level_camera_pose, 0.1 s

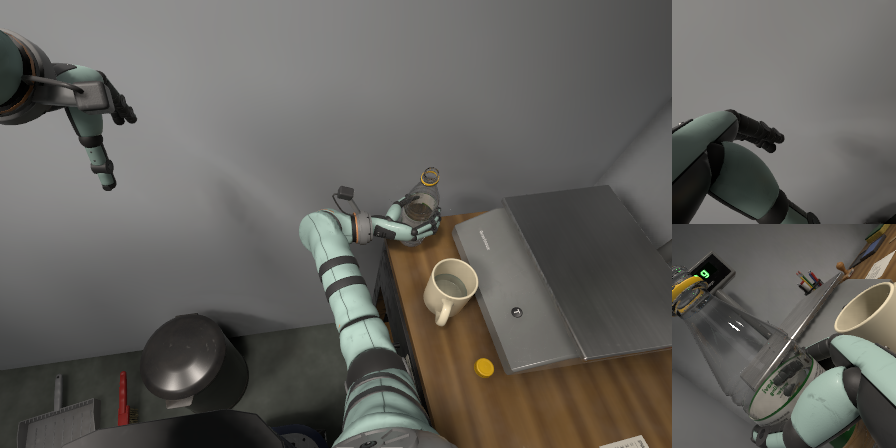R 169 558 425, 73 -7 68, 68 9 -73, 36, tips 11 13 104, 18 61 105, 4 62 105. L -236 277 292, 0 100 0, 14 0 -99, 81, tips 13 10 103, 18 -89 104, 3 -90 105. Camera 681, 0 83 56, 100 0 0
R542640356573493568568509427036t500500500i500500500m500500500 L441569323500600500514500401081t500500500i500500500m500500500

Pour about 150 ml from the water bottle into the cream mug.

R542641356574495567567503426021t503526494i499481495m500488497
